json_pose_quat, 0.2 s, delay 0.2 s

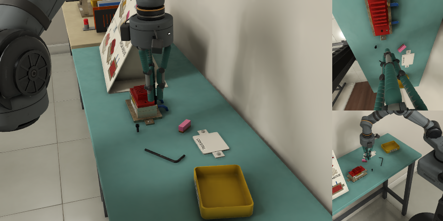R 502 292 102, 0 0 -100, 81 59 0, 12. Base. Camera 297 -572 550, 23 84 -49, 96 -27 -2
{"arm": {"position": [0.502, 0.292, 0.102], "rotation": [0.001, -0.454, -0.891, -0.002], "gripper": 0.012}, "base": [0.000, 0.000, 0.000]}

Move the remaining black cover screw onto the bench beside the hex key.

{"arm": {"position": [0.502, 0.268, 0.032], "rotation": [0.003, -0.514, -0.858, 0.003], "gripper": 0.000}}
